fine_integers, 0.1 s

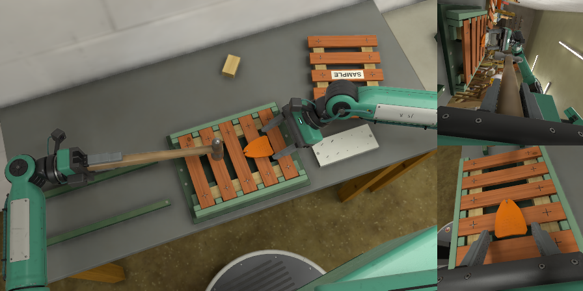R 467 -160 65, 10 70 -71, 99 -14 0, 68. L 558 199 164, -32 -95 3, 2 2 100, 32. Base. Camera 198 132 1060, 30 -16 -94, -45 -89 0
46673,-16048,6544,-18927,-16549,-7903,6787,55828,19891,16352,15330,-2390,-2644,3182,0,0,0

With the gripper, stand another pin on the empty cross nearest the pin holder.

46739,-15246,5757,-18941,-16556,-7910,6787,55799,19899,16493,15064,-2345,-2673,33,6,9,3
